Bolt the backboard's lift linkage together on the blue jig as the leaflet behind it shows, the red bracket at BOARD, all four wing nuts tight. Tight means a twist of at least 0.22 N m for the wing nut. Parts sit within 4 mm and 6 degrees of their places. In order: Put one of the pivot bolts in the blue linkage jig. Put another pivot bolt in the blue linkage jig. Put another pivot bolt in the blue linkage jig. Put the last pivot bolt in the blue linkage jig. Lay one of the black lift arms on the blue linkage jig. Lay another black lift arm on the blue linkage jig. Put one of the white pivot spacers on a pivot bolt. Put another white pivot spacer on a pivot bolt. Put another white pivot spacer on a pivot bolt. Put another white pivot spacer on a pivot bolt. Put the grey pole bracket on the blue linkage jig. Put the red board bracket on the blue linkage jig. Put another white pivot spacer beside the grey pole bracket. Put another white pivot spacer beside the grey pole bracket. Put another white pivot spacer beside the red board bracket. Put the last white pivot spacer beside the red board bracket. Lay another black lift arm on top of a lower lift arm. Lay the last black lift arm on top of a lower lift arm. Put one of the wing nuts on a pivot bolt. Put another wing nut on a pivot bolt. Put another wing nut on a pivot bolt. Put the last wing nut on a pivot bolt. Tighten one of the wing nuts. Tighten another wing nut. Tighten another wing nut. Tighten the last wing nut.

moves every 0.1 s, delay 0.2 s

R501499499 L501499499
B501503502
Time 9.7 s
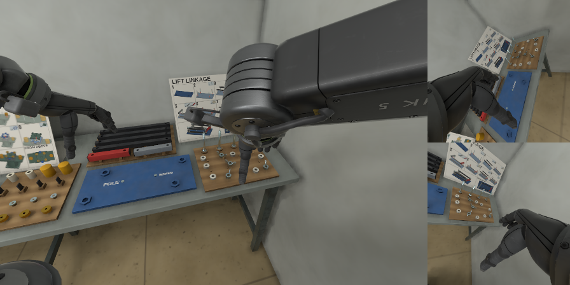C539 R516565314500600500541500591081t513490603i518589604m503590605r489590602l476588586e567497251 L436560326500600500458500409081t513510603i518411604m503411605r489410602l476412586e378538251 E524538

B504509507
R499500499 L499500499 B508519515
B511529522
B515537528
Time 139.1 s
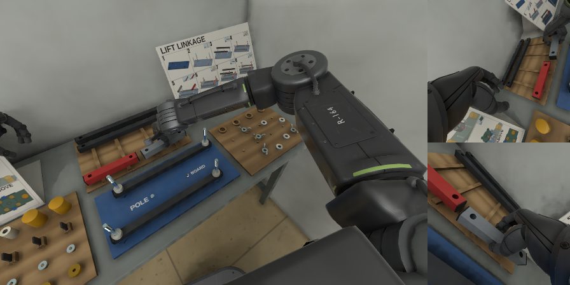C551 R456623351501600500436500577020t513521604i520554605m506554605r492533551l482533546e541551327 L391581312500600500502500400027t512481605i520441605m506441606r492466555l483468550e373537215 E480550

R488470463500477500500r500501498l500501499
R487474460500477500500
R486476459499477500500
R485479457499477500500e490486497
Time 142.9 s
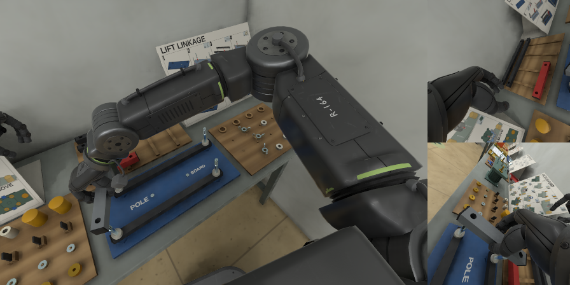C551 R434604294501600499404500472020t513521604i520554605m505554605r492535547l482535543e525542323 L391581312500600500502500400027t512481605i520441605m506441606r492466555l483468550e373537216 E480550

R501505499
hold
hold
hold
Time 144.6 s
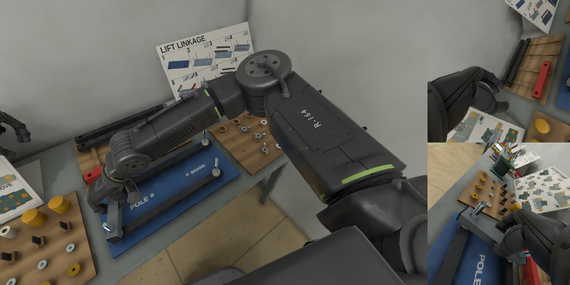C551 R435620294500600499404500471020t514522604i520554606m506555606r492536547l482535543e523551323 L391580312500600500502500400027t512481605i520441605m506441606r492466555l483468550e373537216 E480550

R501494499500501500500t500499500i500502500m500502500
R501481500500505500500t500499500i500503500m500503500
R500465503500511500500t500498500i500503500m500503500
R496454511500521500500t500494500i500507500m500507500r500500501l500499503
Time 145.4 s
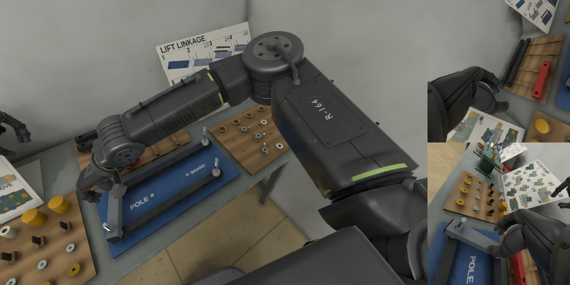C551 R433607297500600499400500491034t513515604i520562606m506562606r492535549l482534545e524542323 L391580312500600500502500400027t512481605i520441605m506441606r492466555l483468550e373537216 E480550

R475496552501538500500r500500502l500500501e475497490
R476511551501538500500l500500501e471511490
R478523547501538500500r500500503l501499502e470529491
R483535538501537501500e471544492
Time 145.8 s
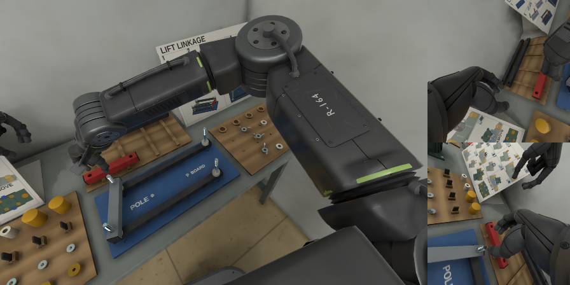C551 R425600312500600499406501535034t512516604i520562606m506563606r492534553l481534548e519537320 L391581312500600500502500400027t512481605i520441605m506441606r492466555l483468550e373537216 E480550

R488542529501535501500e472551490 Le500499501
R493540517502528500500e478548489
R498534508502520500500e486541491
R500521502501511500500
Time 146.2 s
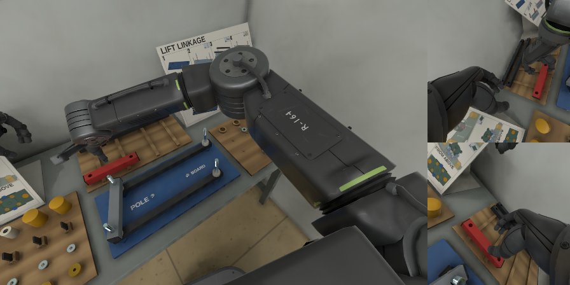C551 R419610327500600499429501571034t512516604i520562606m506563606r492534556l482533550e510549317 L391581312500600500502500400027t512481605i520441605m506441606r492466555l483468550e373537216 E480550

R501511499
hold
hold
hold
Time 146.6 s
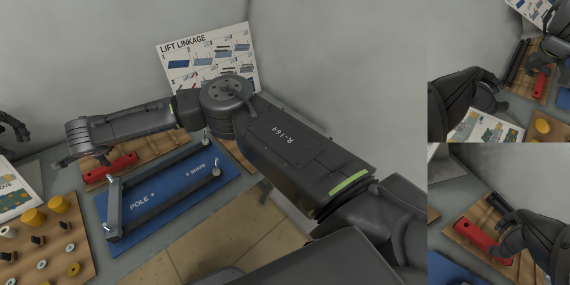C551 R418618329500600499443501582034t512516604i520562606m506563606r492534556l482533550e506558315 L391580312500600500502500400027t512481605i520441605m506441606r492466555l483468550e373536216 E480550

R502509499501501500500e500511498
R502517499e499523496
R502522499e500529495
R502521499e500528495
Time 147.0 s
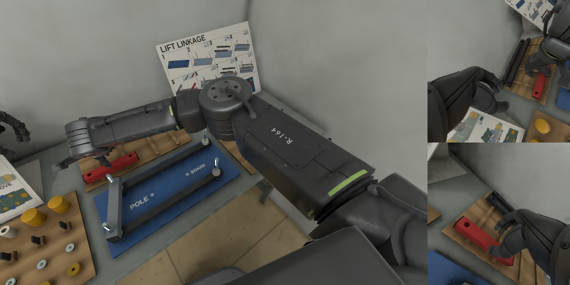C551 R418619329500600500443500582034t512516604i520562606m506563606r492534556l482533550e506559315 L391580312500600500502500400027t512481605i520441605m506441606r492466555l483468550e373536216 E480550

R502518499e500524495
R502514499e500518496
Re500512497
R501504499
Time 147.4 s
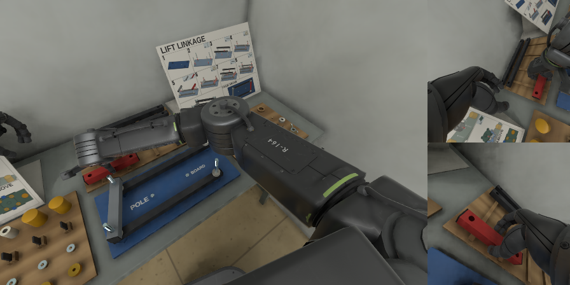C551 R418626329500600500444500583034t512516604i520562606m506563606r492534556l482533550e506569314 L391581312500600500502500400027t512481605i520441605m506441606r492466555l483468550e373537216 E480550

hold
hold
hold
Rt500502500i500496500m500496500
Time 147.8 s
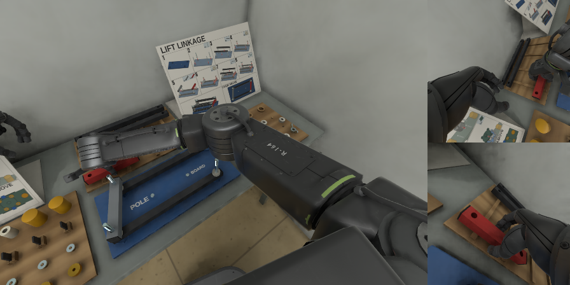C551 R418629329500600500444500583034t512516604i520562606m506563606r492534556l482533550e507572313 L391581312500600500502500400027t512481605i520441605m506441606r492466555l483468550e373537216 E480550

R502500500t500505500i500494500m500494500
hold
Rt500504500i500494499m500494499
R501499499t500504500i500494499m500494499
Rt500499500i499499500m500499500
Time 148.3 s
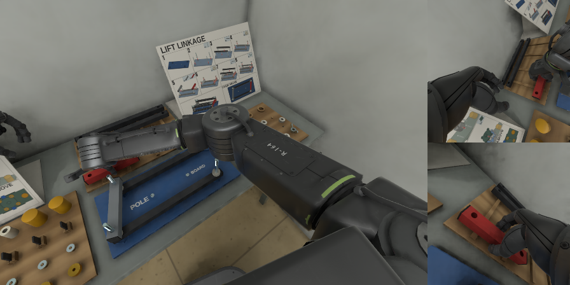C551 R418629329500600500444500583027t513519604i520558606m506558606r492534556l482533550e507572313 L391581312500600500502500400027t512481605i520441605m506441606r492466555l483468550e373537216 E480550

Rt501506499i499498500m500498499r500500499
Rt501513497i499496499m499495498r500500497l500500498
Rt502518495i499493498m499493497
Rt501516495l501500498
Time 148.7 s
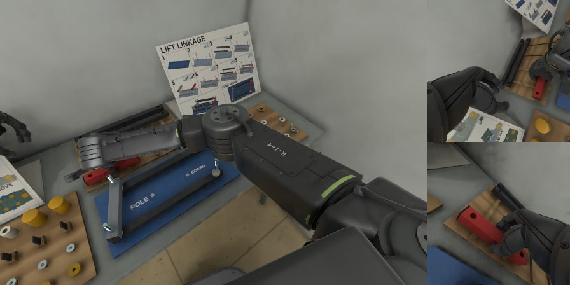C551 R418629329500600500444500583023t512520605i520555605m506556606r492534556l482533550e507572313 L391581312500600500502500400027t512481605i520441605m506441606r492466555l483468550e373537216 E480550

Rt501516496i499491498m500491497r500500498l501500498
Rr500500498
R502490499r500500498l500500498
R502473499500498500500t501516495i499491497r500500498l500500498
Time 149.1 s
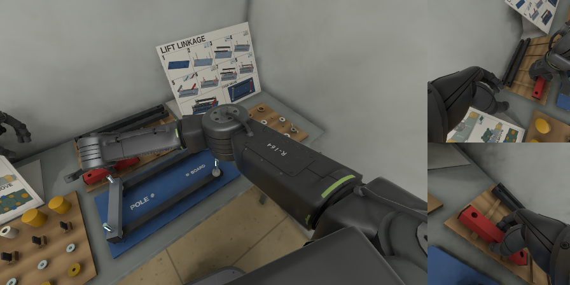C551 R418629329500600500444500583020t513522604i520555605m505555605r492534553l483533548e507572313 L391581312500600500502500400027t512481605i520441605m506441606r492466555l483468550e373537216 E480550

R505457500500493500500
R511448501500486500500r500500498l500500498
R520448502500481500500e529473520
R530451503500478500500e539474522
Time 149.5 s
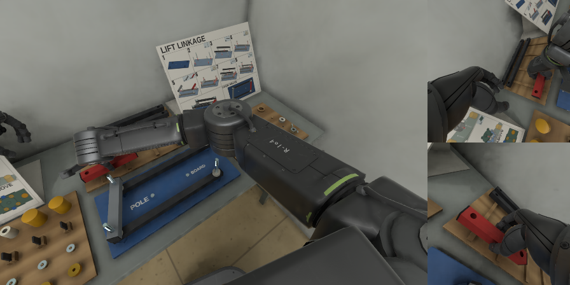C551 R418622329500600500442500581020t512522604i520554605m506555605r492534550l483533545e508569315 L391581312500600500502500400027t512481605i520441605m506441606r492466555l483468550e373537216 E480550

R539458503500478500500t502517495i499493498m499492497r499501499l500501499e549477522
R546464504499477500500e554481520
R551471505499477500500
R554476505499477500500
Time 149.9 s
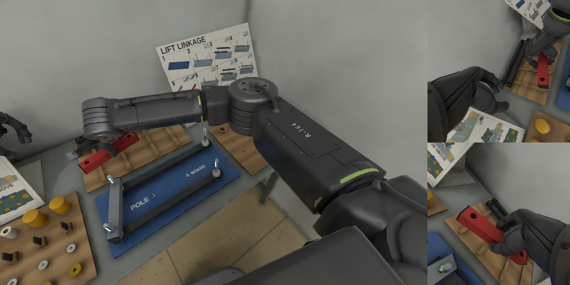C551 R425608329500600501427499568020t512522604i520554605m506555605r492534549l482533544e520561322 L391581312500600500502500400027t512481605i520441605m506441606r492466555l483468550e373537216 E480550

R556482505500477499500i499492498r500501499l500501499
R558486505500477499500
R558489506500477499500
R559492506499477500500
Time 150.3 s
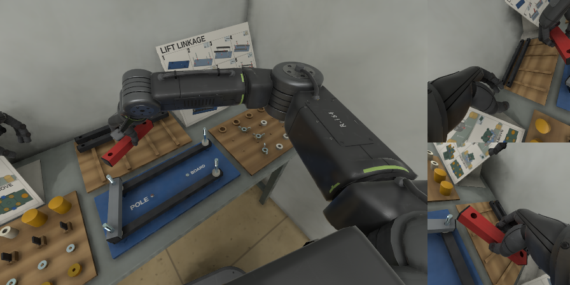C551 R441599331499600501412499547020t512522604i520554605m505555605r491534548l482534543e541557327 L391581312500600500502500400027t512481605i520441605m506441606r492466555l483468550e373537215 E480550

R559495506499477500500
R559498506499477500500e553501489
R559500506499477499500
R559502506499477499500
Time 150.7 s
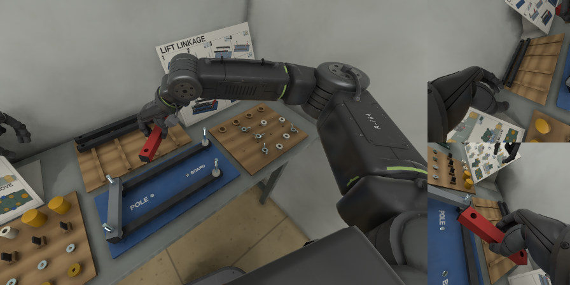C551 R463595333499600501402499518020t512522604i521554606m505555605r492535547l482535543e561557326 L391581312500600500502500400027t512481605i520441605m506441606r492466555l483468550e373537215 E480550

R558506505500477500500
R556509505500478500500
R548513504500481500500
R534517503499485499500
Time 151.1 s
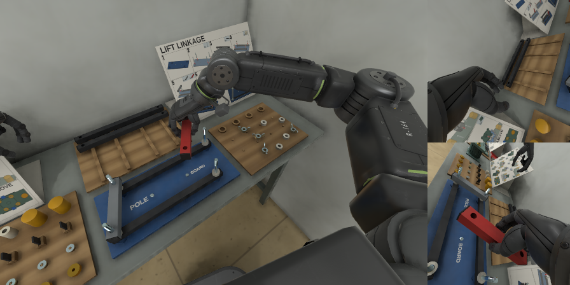C551 R482595335500600501400500492020t512522604i521554606m505555605r492535547l482535543e577558321 L391581312500600500502500400027t512481605i520441605m506441606r492466555l483468550e372537215 E480550

R520516502499490499500
R509510501
hold
hold
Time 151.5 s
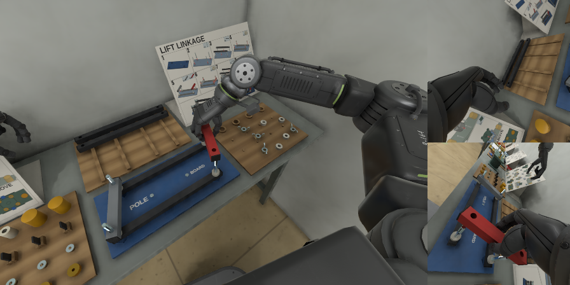C551 R495601337499600501404500473020t512522604i521554606m505555605r492535547l482535543e585561316 L391581312500600500502500400027t512481605i520441605m506441606r492466555l483468550e372537215 E480550

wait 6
R500499498
hold
hold
hold
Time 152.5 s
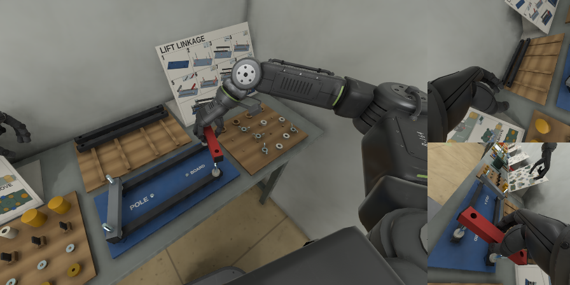C551 R496602337500600500404500471020t512522604i521554606m505555605r492535547l482535543e585562316 L391581312500600500502500400027t512481605i520441605m506441606r492466555l483468550e372537215 E480550

R500504499500501501500
R500508499499501501500
R501510500
R501509500
